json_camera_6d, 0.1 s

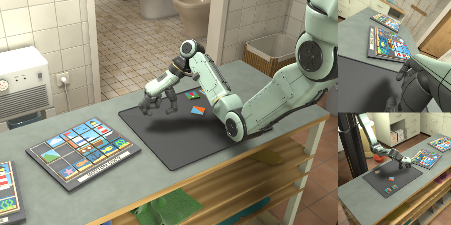R -37 9 1467, -1 89 46, -97 10 -22, 30, tips 22 22 129, 22 90 130, 7 53 90, -14 48 80. Base. Camera 891, 4 -82 -57
{"arm": {"position": [-0.037, 0.009, 1.467], "rotation": [0.238, 0.453, -0.859, -0.971, 0.098, -0.218], "gripper": 0.030, "thumb": [0.022, 0.022, 0.129], "index": [0.022, 0.090, 0.130], "middle": [0.007, 0.053, 0.090], "ring": [-0.014, 0.048, 0.080]}, "base": [0.000, 0.000, 0.000]}

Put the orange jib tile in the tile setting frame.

{"arm": {"position": [0.005, -0.004, 1.489], "rotation": [0.115, 0.461, -0.880, -0.993, 0.034, -0.112], "gripper": 0.031, "thumb": [0.022, 0.023, 0.129], "index": [0.022, 0.090, 0.130], "middle": [0.007, 0.053, 0.090], "ring": [-0.014, 0.048, 0.079]}, "base": [0.000, 0.000, 0.000]}
